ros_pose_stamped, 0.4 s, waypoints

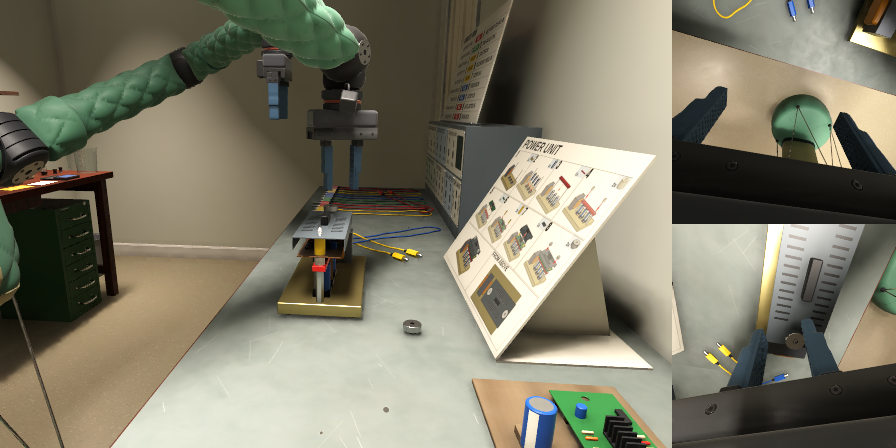R 820 50 992, 0 -1 -100, -93 -36 0, 36. L 672 314 1105, 0 0 -100, 0 -100 0, 110. Camera 841 -711 1107, -4 97 -24, 100 4 1
right_pose: {position: {x: 0.8205, y: 0.0499, z: 0.9916}, orientation: {x: 0.825, y: -0.565, z: 0.001, w: 0.004}}
right_gripper: {position: 0.0361}
left_pose: {position: {x: 0.6721, y: 0.3141, z: 1.1046}, orientation: {x: -1.000, y: 0.000, z: 0.002, w: 0.000}}
left_gripper: {position: 0.1100}

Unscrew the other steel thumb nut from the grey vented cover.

right_pose: {position: {x: 0.8005, y: 0.0784, z: 0.9920}, orientation: {x: 0.725, y: -0.688, z: -0.001, w: 0.002}}
left_pose: {position: {x: 0.6718, y: 0.3143, z: 1.1048}, orientation: {x: -1.000, y: 0.000, z: 0.001, w: 0.000}}
